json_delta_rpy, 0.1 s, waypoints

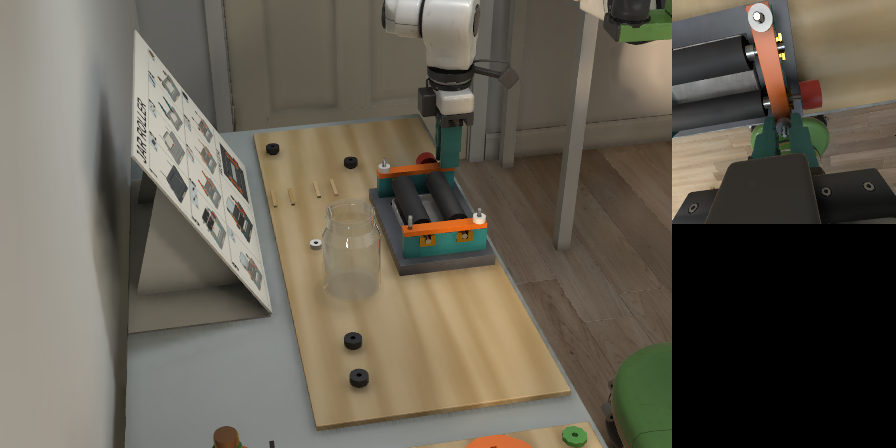R 619 -10 85, 0 0 -100, 9 -100 0, 16. Base. Camera 884 1283 796, -6 -84 -54, -100 8 -3

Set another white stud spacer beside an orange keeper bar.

{"arm": {"position": {"x": -0.5, "y": -0.3, "z": -1.0}, "rotation": {"roll": 0.0, "pitch": -0.2, "yaw": -0.1}, "grip": 0.28}, "base": {"forward": -0.2, "left": -0.1, "turn_left": 0.0}}
